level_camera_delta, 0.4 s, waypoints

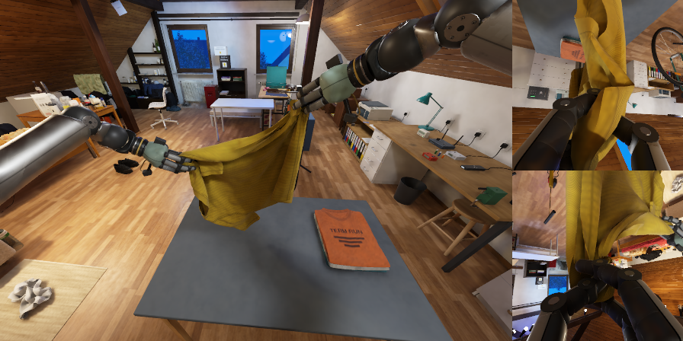R 131 133 517, -56 57 61, -74 0 -67, 0, tips 0 2 141, 23 -15 138, 0 18 150, -23 -10 140. L -238 347 528, 80 56 21, -25 -1 97, 0, tips 0 2 142, 23 14 139, 0 -13 150, -23 13 139. Base. Head 3 35. Camera 862, 0 58 82, 100 0 0

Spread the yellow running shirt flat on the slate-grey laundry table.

R524538495493496494500t500520485i500500500m500471488r500498498 L474444502498494510500t500479485i500500500m500529486r500501499 E500500
